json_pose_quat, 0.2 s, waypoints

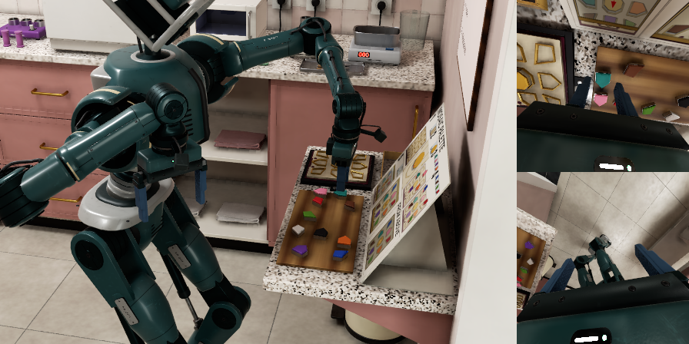R 256 -341 228, -1 0 -100, -55 -83 0, 110. L 446 193 53, 0 0 -100, 11 -99 -1, 43. Base. Camera 837 -1337 896, -33 82 -46, 93 38 0
{"right": {"position": [0.256, -0.341, 0.228], "rotation": [0.001, 0.957, -0.288, -0.003], "gripper": 0.110}, "left": {"position": [0.446, 0.193, 0.053], "rotation": [0.003, -0.998, -0.055, 0.002], "gripper": 0.043}, "base": [0.000, 0.000, 0.000]}

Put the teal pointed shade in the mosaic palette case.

{"right": {"position": [0.255, -0.341, 0.228]}, "left": {"position": [0.446, 0.193, 0.050], "rotation": [0.001, -0.998, -0.055, 0.000]}}
